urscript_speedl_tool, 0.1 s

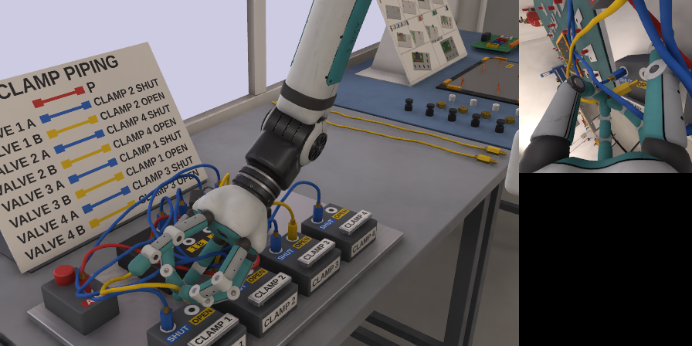R -102 452 573, -57 59 -57, 81 31 -49, 2, tips 0 -8 133, 97 -31 142, 6 8 133, -6 7 133, -89 -29 145. Base. Camera 558, 0 45 89, 100 1 0

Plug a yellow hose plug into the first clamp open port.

speedl(in_tool([0.055, -0.016, 0.008, 0.04, -0.01, -0.05]), a=5)
rq_move(255)
set_thumb([0.000, 0.000, 0.000])
set_index([0.000, 0.000, 0.000])
set_middle([0.000, 0.000, 0.000])
set_ring([0.000, 0.000, 0.000])
set_little([0.000, 0.000, 0.000])
set_base([0.000, 0.000, 0.00])
